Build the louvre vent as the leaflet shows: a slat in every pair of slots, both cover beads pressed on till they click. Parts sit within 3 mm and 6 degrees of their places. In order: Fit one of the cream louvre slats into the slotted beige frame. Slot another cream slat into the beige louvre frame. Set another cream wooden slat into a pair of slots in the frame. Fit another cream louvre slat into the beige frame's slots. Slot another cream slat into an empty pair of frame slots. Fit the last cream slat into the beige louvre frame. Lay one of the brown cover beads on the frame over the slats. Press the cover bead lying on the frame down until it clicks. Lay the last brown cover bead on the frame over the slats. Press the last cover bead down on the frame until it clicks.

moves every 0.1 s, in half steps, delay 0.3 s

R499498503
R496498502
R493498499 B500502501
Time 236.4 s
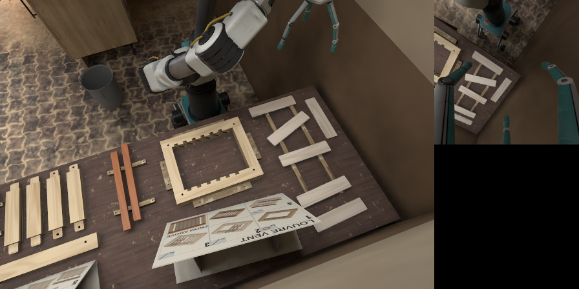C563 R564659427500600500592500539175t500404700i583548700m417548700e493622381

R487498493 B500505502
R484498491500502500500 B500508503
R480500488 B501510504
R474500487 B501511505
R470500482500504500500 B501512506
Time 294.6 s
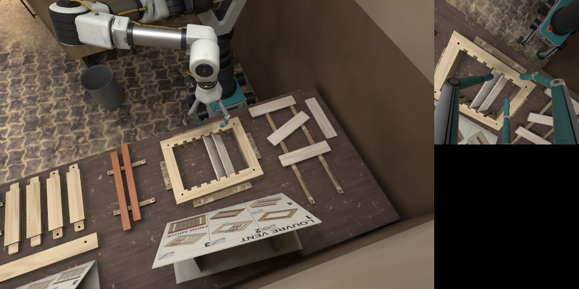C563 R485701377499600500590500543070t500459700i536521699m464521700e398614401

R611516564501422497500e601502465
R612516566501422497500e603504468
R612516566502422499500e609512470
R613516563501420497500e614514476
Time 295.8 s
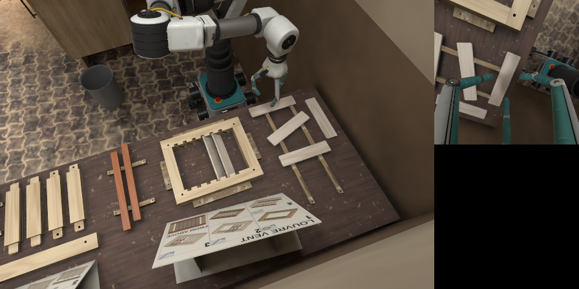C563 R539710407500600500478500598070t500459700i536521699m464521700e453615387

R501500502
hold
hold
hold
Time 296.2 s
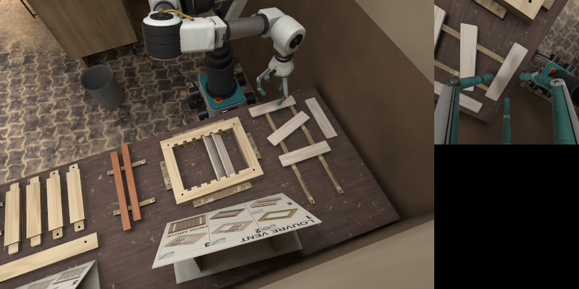C563 R544713409500600500468501595070t500459700i536521699m464521700e458616387

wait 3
R499498503
hold
hold
R503512505
R507528505501500502500
R511550508
R513562507
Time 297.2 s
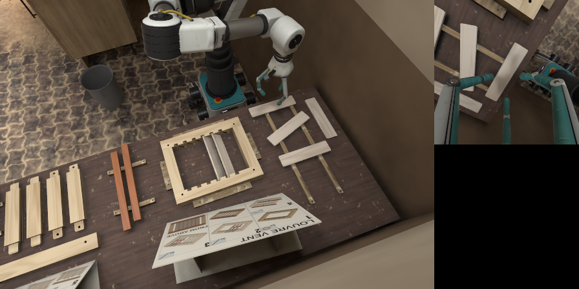C563 R544713409500600500468501595070t500459700i536521699m464521700e458617387

R511562508e520534491
R507552505e512524493
R503536505
R502522504
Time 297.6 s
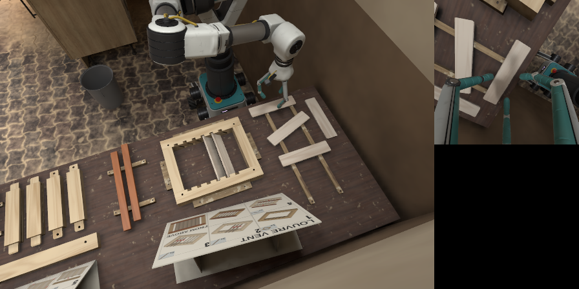C563 R545720410499600500468500595070t500459700i536521699m464521700e461621386

R501510502
hold
R501500502
hold
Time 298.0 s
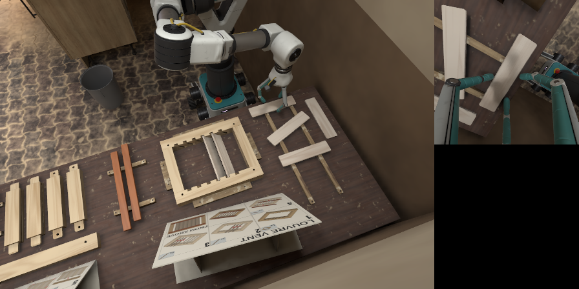C563 R546727411499600500468500595070t500459700i536521699m464521700e463624385

hold
Rt500505500i496498501m505497500
hold
Rt500505500i496497500m505497500
Rt500502499m502498499
Rt500504499i496497499m504497499
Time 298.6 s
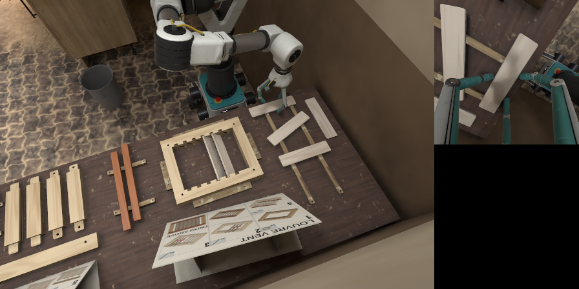C563 R546728410500600500468500595068t500459700i535520699m465520700e463624385

Rt500505499i496497499m504497499
R501492502
R501484502
R501464502500502500500
R500438500i499497500m502496500
R491424489497512499500
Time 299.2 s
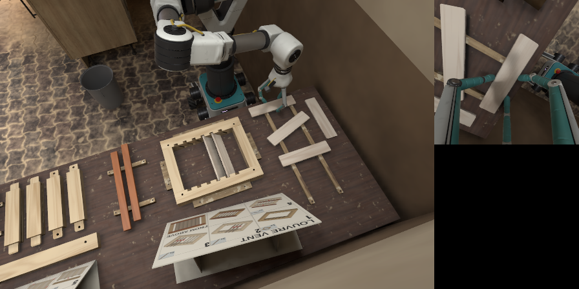C563 R546728410500600500468500595059t500463699i530518699m470518699e463624385

R477426471493526499500e464454513
R460442449487544501500i497498499m503497499
R446462427481560503500
R437478414479572503500
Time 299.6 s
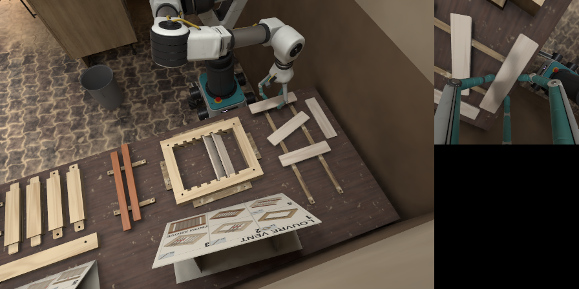C563 R545720410500600500470500595059t500463699i530518699m470518700e461620386

R432486405477578504500e450472509
R432488405477578504500i499497500e460474511
R433488404476578506500e475474512
R435490403477578508500e484482509
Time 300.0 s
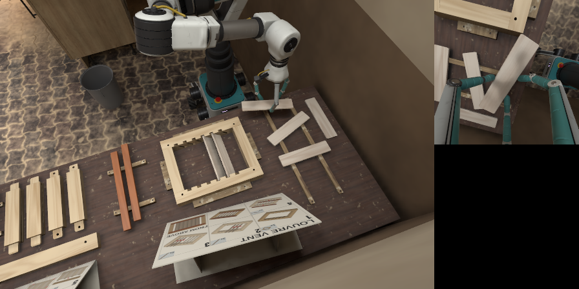C563 R537712398498600491500509600058t500463699i529519699m471518699e452613388

R436490401479578512500e498490505
R436488401481578515500e512492505
R436488401483578519500
R436490401483578519500
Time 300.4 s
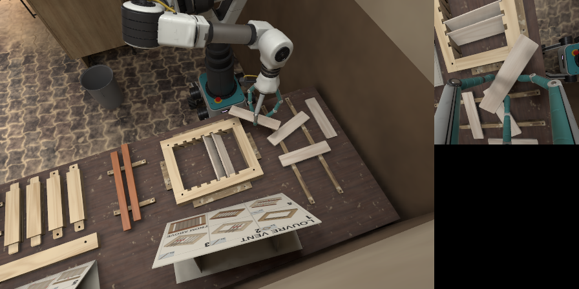C563 R525711381489598481544522587058t500463699i530519699m471518699e447609390

R438490404485574518500i499496500m501497500
R438496417485560515500e517514493
R437502436490542510500e497510495
R445508458493522508500
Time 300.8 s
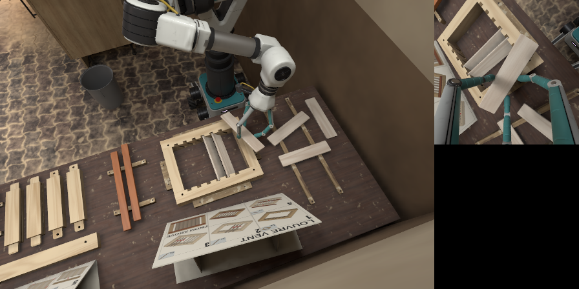C563 R512709364471594481575535556058t500463699i530519699m472518699e449608390

R455508477497510504500i498498499m502497499
R471506489
hold
R496498502498500501500
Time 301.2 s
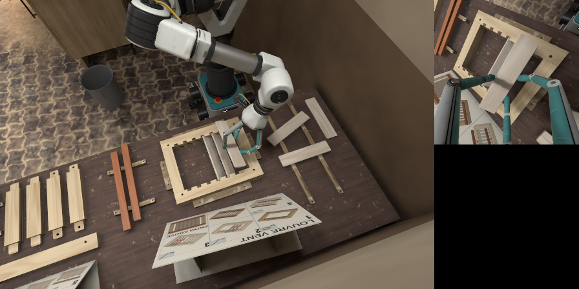C563 R501709352460590486585543530058t500463699i530518700m471518700e449609390

R502498504
hold
hold
hold
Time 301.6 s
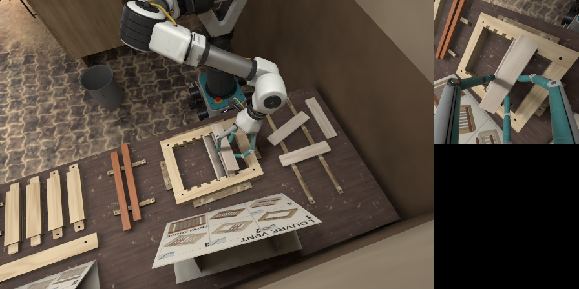C563 R497710350459590486585543529058t500463699i529519699m472518699e447610389

hold
R501502502498500505500
R499508503497500511500i499496500
R499520503493500520500
R499530503490500528500
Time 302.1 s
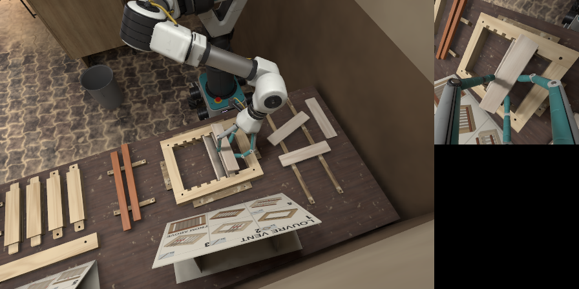C563 R497710350458590486585544529058t500463699i529519699m472518699e447610389

R499536503489498534500
R502538504489498534500e589532499
R505534504491500525500
R506530506494500517500
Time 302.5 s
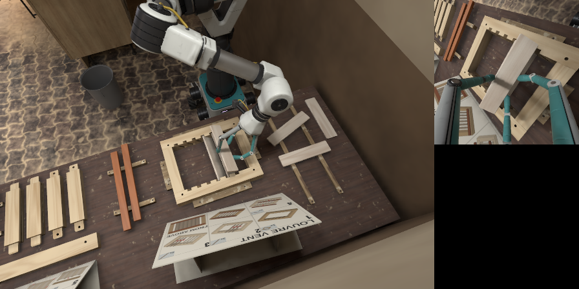C563 R496714350448584483579555527058t500463699i530518699m472518699e453611389

R508526507
R513522507
R513516507
R512508505
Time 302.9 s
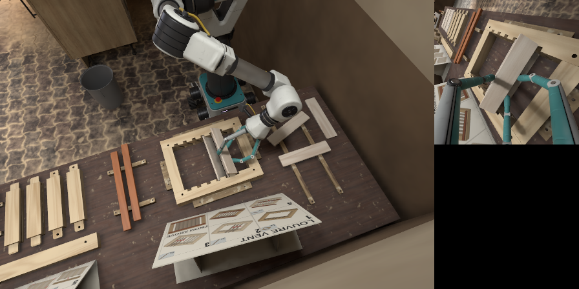C563 R496719350437574479570567524058t500463699i530518699m472518699e466616389

R507504505
hold
hold
hold
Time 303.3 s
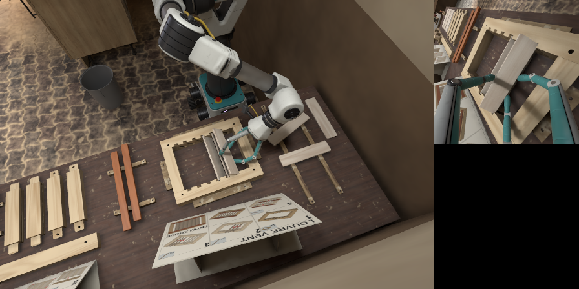C563 R498722351436574479570567524058t500463699i530518699m472518699e469619388

Rt500503500i499498500m501498500
Rt500501500i500499500m500499500
Rt500499500i501500500m499500500
Rt500499500i501501500m499501500
Rt500498500i502501500m498501500
Rt500498500i503501500m497502500
Rt500498500
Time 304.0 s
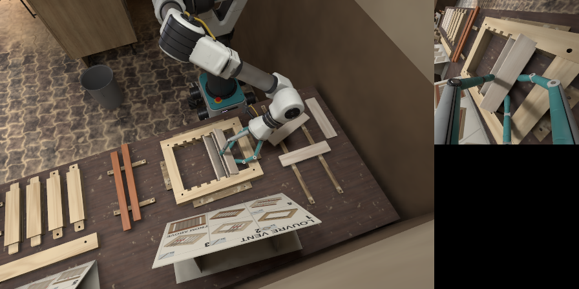C563 R498723351436574479570567524059t500462699i530518699m471518699e469619388

Rt500499500m497502500
Rt500501500
R504494503
R507490505
R515484506
R518478508
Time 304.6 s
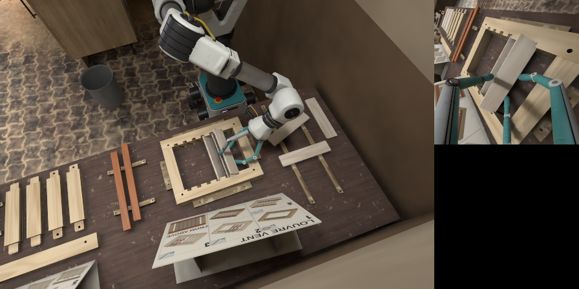C563 R498722351436574479570567524065t500459699i533520699m469520699e469619388

R521468509
R522456511i501501500
R522444511502500495500m498500500e500472512
R526436513504500486500i502501500
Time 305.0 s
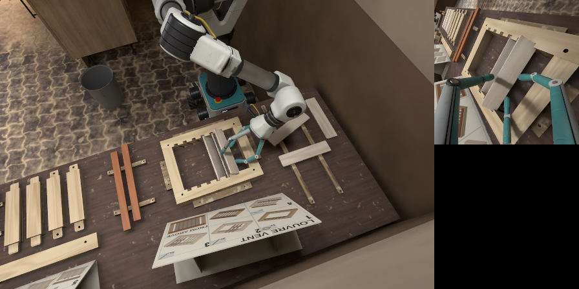C563 R500721351436574479570567524065t500460699i533520699m468521699e470618389

R531446515509500470500i501500500
R536462519514502456500t500499500
R540482523521502443500
R543492524523500435500e386502483
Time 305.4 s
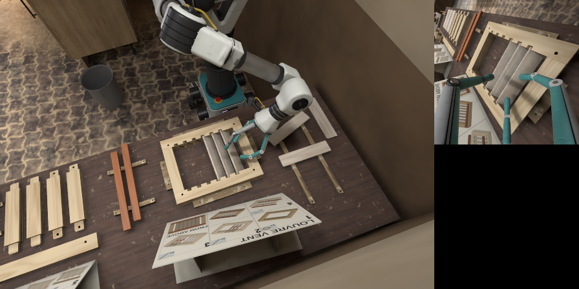C563 R504713353438576479572565525067t500460699i534520699m466521699e470614391

R544498526524500432500
R542498522521500434500
R536498519518502446500
R527500515514500460500
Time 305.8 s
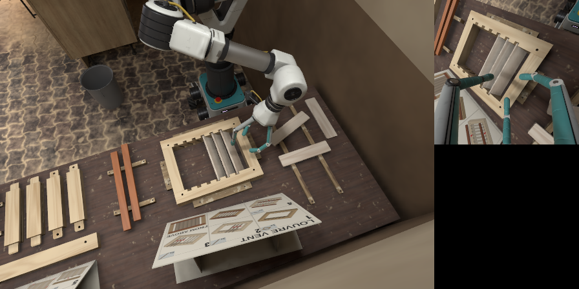C563 R512710357463592488587539530068t500459699i535520699m466521699e455611389

R517498511508500477500
hold
hold
hold
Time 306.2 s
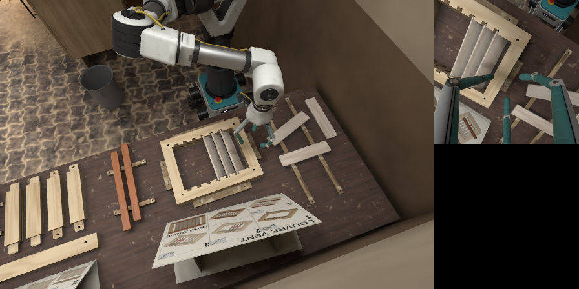C563 R520710360495600498595505532068t500459699i535520699m466521699e438614387

R501498502
hold
hold
Rt500497501i503501501m497501501
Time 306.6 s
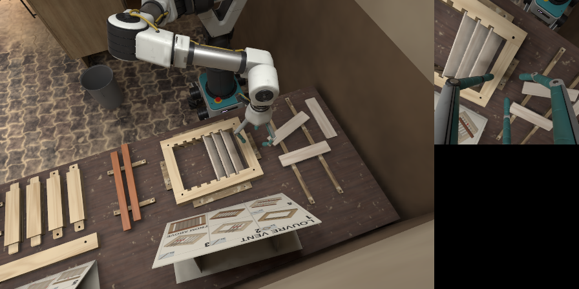C563 R521710361500600500595500532068t500459699i535520699m466521699e436615387

Rt500484503i514508503m485508503
Rt500467503i531518503m468518503
Rt500460501i541524500m459523500
Rt500462497i534520497m467519497
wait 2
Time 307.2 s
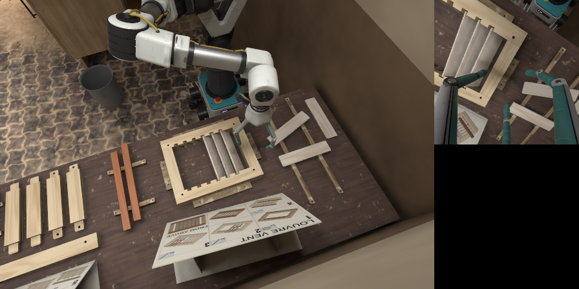C563 R521711361500600500595500532120t500434703i557533703m442534703e436615387

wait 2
Rt500505499i497498499m506497500
Rt500521505i483490505m521488506
Rt500527506i476486506m524486506
Rt500527505i476486506m524486505
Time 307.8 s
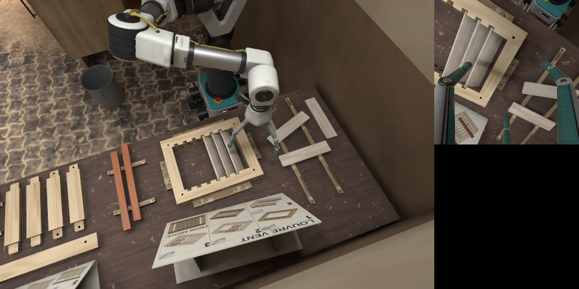C563 R521711361500600500595500532175t500404700i584548700m417548700e436615387

Rt500528503i476486504m524486503
Rt500527501i476486502m524486501
Rt500527499i476486500m524486499
Rt500527498i481489499m519489498
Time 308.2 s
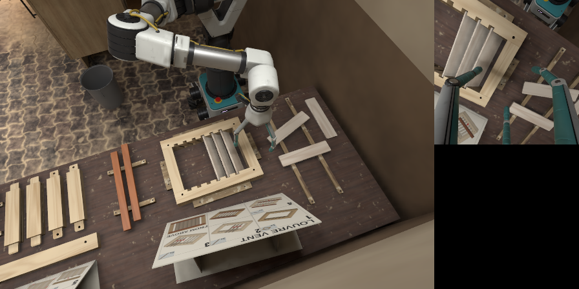C563 R521711361500600500595500532124t500432705i561535706m442534706e436615387

Rt500527496i486492498m514492497
Rt500526494i490494497m510494496
Rt500526492i493496496m507495496
Rt500522491i494496496m506496496
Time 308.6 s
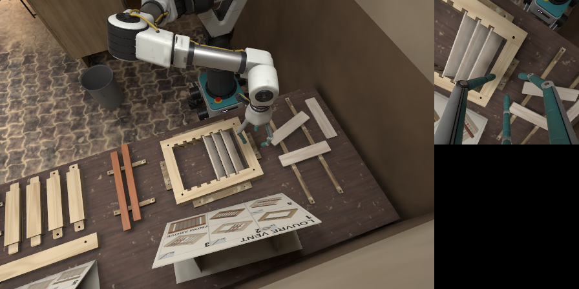C563 R521711361500600500595500532056t500467705i532518707m471517706e436615387

Rt500514494i494496496
Ri495497497
R510498506501500497500
R527500515503500496500
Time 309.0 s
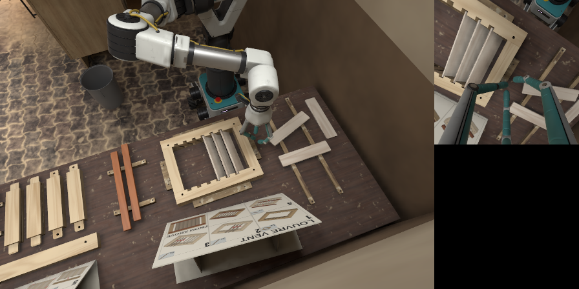C563 R521711361500600500595500532017t500502696i520512703m483510701e436615387

R554502527502500492500e530502497
R586506544503500489500e552502494
R611506555504500486500e565508494
R624508564505502484500e574514493
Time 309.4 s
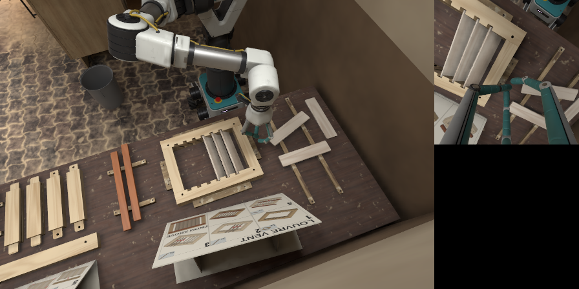C563 R523711361501600500595499532016t500508693i516509700m485509699e436616387

R629508564506502483500e577520494
R630510565506502483500e580522497
R632508564506500483500e581526498
R630508565505500481500e583526502
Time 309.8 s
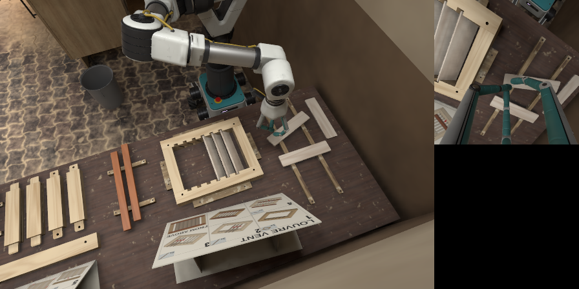C563 R539712369508600502595492532016t500508693i516509700m485509699e446616386

R630508565505500481500e580530504
R630508565505502481500e582532507
R622512563505502484500e579530511
R610514554503500485500e573530512
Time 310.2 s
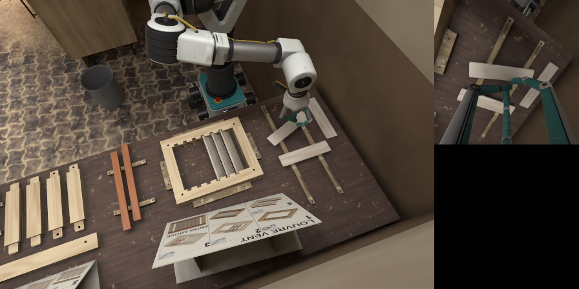C563 R562714380517598506593482531016t500508693i516509700m485509699e461619386

R582518541502500487500e553526509
R550516525
R524512514
hold
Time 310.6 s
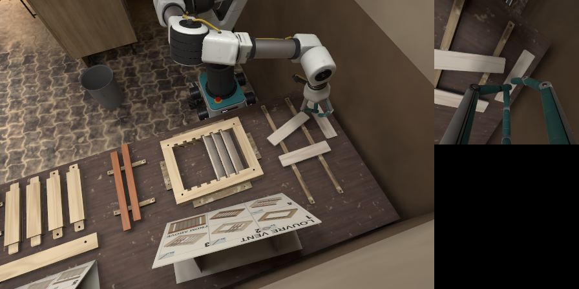C563 R583716390526596509592472529016t500508693i516509700m485509699e475623388

hold
hold
hold
hold
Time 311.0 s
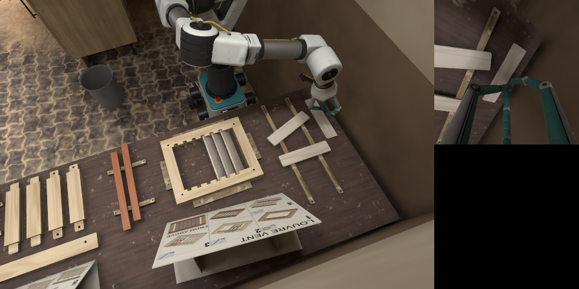C563 R590718393529595509591469529016t500508693i516509700m485509699e479626389

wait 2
R510510506
R521524509
R535544513
R542554514500502500500
R534554511
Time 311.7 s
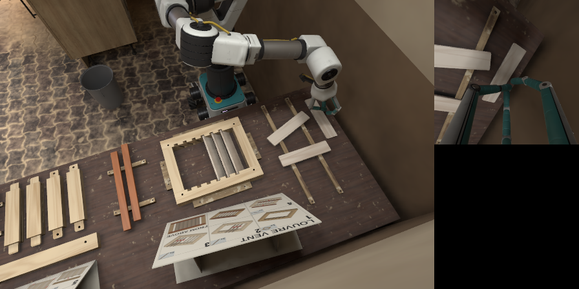C563 R591719393530595509590469529016t500508693i516509700m485509699e479626389

R520544507e525530504
R502530504e506518499
R487516498e493506495
R477506495e481502490
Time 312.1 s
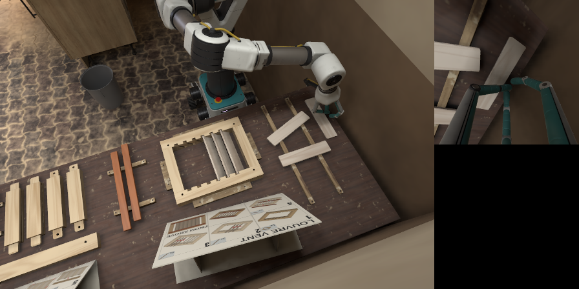C563 R596728395529595509591469528016t500508693i516509700m485509699e486632390

R470500491e473498488
R471500493e475500488
R478496494i500498500e482500492
R490488499m500499500e492498498
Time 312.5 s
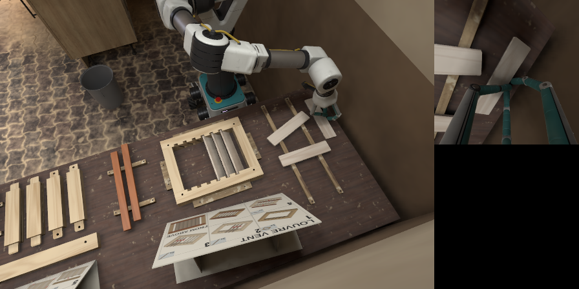C563 R595731394530595509591469528016t500508693i515510700m485509699e486633390

R499476503i500497500e498494501
R505470504i500499500e502490504
R507472505i500501500
R506480503
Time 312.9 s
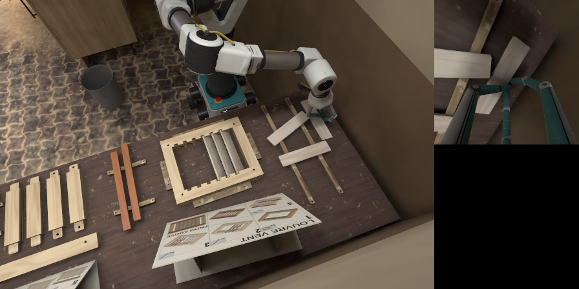C563 R591730393530595509591469528016t500508693i515508700m484509699e482632388

Rm500501500
hold
hold
hold
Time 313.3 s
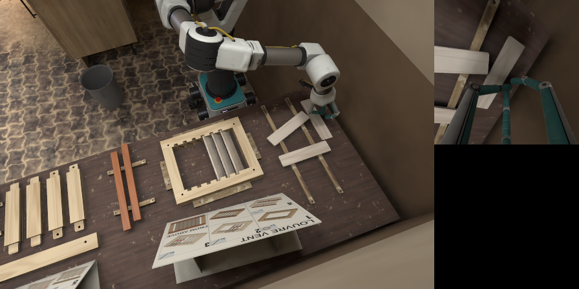C563 R592726394530595509591469528016t500508693i515508700m485508699e482630389

R496488500500498500500t500464498i517510487m483510487
R486476496501496502500t500455493
R466464484497484504500i515509489m486508489
R449462473495470507500t500487499i504503500m496502500
R432472460492452511500t500506499i490494496m510494496e465500487
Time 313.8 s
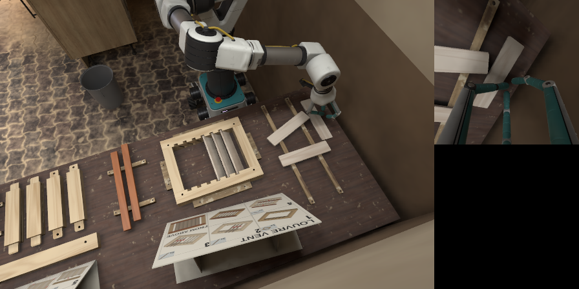C563 R592725394530595509591469529030t500487693i522512693m478513693e482630389

R427484454491440516500t500502499i497498499m503498499
R443494458487432518500t500506496i492495496m508495496
R472496470485428518500t500508496i490495497m509494497
R504498482484428516500t500509496i490495496m510494496e557518516
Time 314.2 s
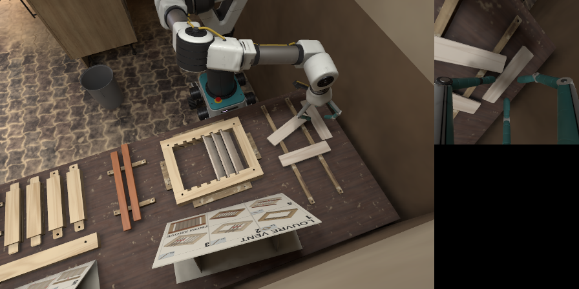C563 R582720389524596512585473546048t500468688i526515686m474515686e476628387

R526498490481426515500t500492499i510506500m490506500e575512527
R538498495480428513500t500488500
R541498496479426512500
R541498496479428507500
